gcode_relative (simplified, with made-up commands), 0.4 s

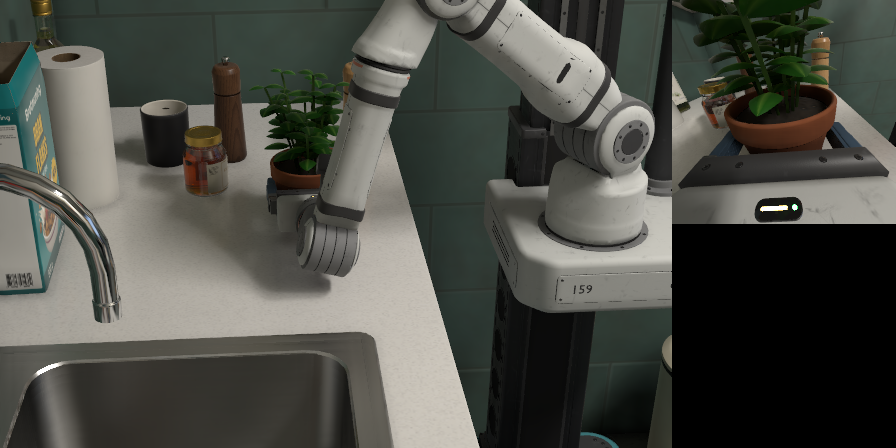R 29 -434 52, -100 -8 -6, -8 100 -2, 100. Camera 1433 -475 703, -89 5 -46, 6 100 -1

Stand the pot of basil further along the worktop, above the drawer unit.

G91 G1 X0.0 Y0.7 Z-0.5 A0.0 B0.0 C0.0 S110.0
